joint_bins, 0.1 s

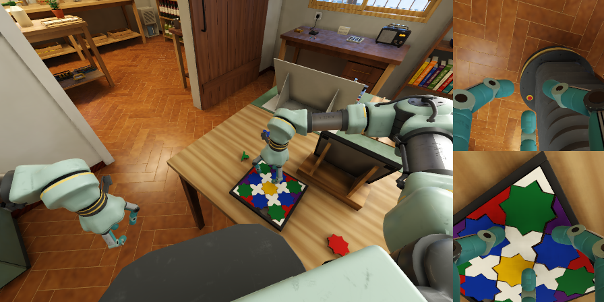R joints 86 57 -106 112 -125 86 -28, 436 -302 43, 0 0 -100, -50 -87 0, 59, tips 0 -37 146, 33 19 147, -32 19 146. L joints 100 46 -119 133 -124 82 3, 359 204 85, 0 0 -100, 49 -87 0, 37, tips 0 26 147, 23 -13 147, -23 -13 147. Torso joints 369. Base. Head -17 47. Camera 102 -24 603, 65 -20 -74, -30 -96 0

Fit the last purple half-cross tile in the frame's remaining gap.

129 131 131 116 132 131 135 106 128 128 128 128 128 128 128 128 128 128 128 128 128 128 128 128 66 128 128 128 128 128 128 128 128 128 128 128 128 128 128 128
